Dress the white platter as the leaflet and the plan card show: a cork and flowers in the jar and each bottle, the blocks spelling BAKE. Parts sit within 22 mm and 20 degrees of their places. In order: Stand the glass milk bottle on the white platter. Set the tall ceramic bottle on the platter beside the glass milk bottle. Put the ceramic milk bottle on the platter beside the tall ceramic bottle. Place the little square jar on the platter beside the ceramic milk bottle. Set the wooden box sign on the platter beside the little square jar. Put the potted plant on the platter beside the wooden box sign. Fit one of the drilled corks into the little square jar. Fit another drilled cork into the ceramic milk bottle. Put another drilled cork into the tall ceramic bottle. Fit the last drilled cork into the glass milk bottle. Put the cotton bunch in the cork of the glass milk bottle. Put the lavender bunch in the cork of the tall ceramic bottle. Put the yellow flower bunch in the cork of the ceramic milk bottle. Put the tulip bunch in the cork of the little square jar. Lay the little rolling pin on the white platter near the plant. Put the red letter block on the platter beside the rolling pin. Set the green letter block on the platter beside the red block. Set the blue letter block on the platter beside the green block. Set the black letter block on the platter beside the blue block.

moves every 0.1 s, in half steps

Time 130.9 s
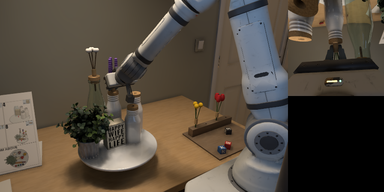C521 R468573464457555571414499449015e555479392

hold
hold
R500500500500500500513
hold
hold
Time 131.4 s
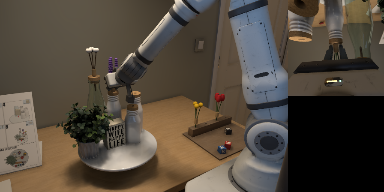C521 R468573464457555571414499449025e555479392

hold
R503498497
R511486482
R522472466499500498506
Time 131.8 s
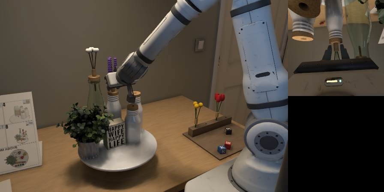C521 R470571462457555571414499449032e557478391

R532462454494498496500
R539460451488496492500
R546460457484496490500
R552462465484494490500
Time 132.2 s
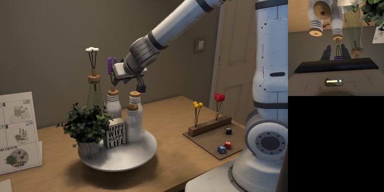C521 R479563452459564565415500447034e571474383

R555464477484494490500
R558466487484494490500
R558470497487494491500
R559474508490494492500
